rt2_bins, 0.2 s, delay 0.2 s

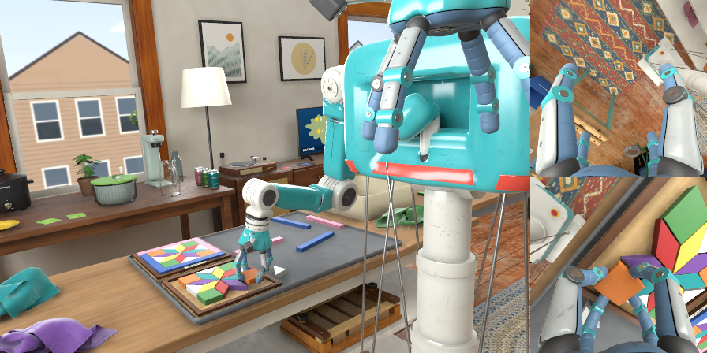R 261 -361 45, 12 -12 -99, -6 -99 11, 42, tips 0 -28 123, 28 0 123, 0 28 123, -27 0 123. L 497 292 448, 0 1 -100, -1 -100 -1, 126, tips 0 73 123, 73 0 123, 0 -73 123, -73 0 123. Base. Camera 804 466 479, -58 -79 -18, -80 60 -7

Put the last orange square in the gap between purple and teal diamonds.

0 129 127 127 128 128 128 200 128 128 128 128 128 128 128 128 128 128 128 128 128 128 128 128 128 128 0 128 128 128 128 128 128 128 128 128 128 128 128 128 128 128
